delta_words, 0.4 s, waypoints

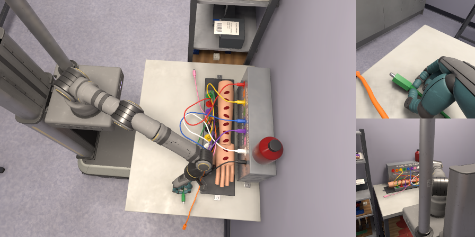R 13 1079 76, 17 87 -47, -98 17 -3, 0, tips 15 31 90, 16 45 91, 5 37 58. Base. Camera 1901, -1 94 35, 100 1 0

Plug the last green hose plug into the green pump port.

R left 3 up 15 away 8 tipaway 0t501505498i501496498m500500497 B500500500
